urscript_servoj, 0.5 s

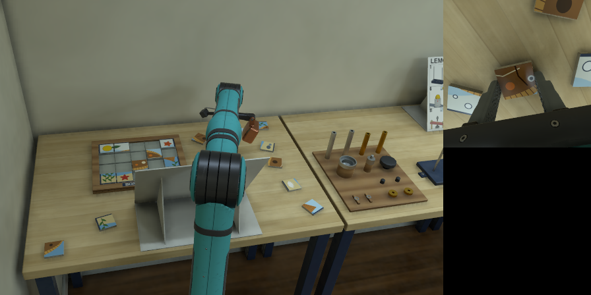R joints 8 13 92 0 74 91, 779 -95 24, 0 0 -100, 99 -15 0, 50. Base. Camera -489 56 1010, 79 -9 -61, -6 -100 7
servoj([0.1316, 0.2341, 1.6129, -0.0004, 1.2932, 1.5856])
rq_move(140)
set_base([0.000, 0.000, 0.0000])

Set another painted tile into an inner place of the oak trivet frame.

servoj([0.0106, 0.1952, 1.5954, -0.0017, 1.3478, 1.2234])
rq_move(163)
